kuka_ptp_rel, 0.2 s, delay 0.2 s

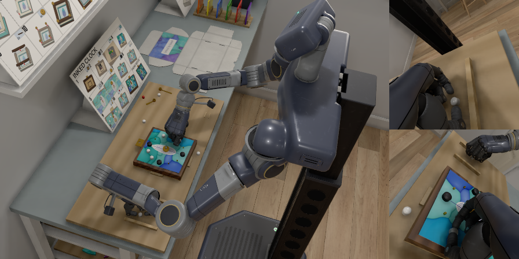R joints 50 43 -84 95 70 -71 -48, 411 -62 54, 0 0 -100, 9 100 0, 3, tips 18 33 107, 18 57 108, 6 45 62, -10 43 56, -22 42 51. L joints 41 62 -87 55 87 -107 -143, 435 275 21, 0 0 -100, 94 34 0, 12, tips 17 -28 106, 18 -66 107, 6 -44 74, -10 -40 66, -22 -39 59. Torso joints 609. Base. Camera 95 982 1330, 16 -65 -74, -95 -30 6

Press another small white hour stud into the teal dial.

R: PTP_REL {A1 0.21, A2 -0.53, A3 -0.40, A4 -0.45, A5 -0.33, A6 0.40, A7 -0.55}
R: GRIP(0.0)
L: PTP_REL {A1 -0.12, A2 0.02, A3 0.02, A4 -0.20, A5 0.02, A6 -0.01, A7 -0.08}
L: GRIP(3.0)
L: SET_index({index_x 0.3, index_y 3.5, index_z 0.2})
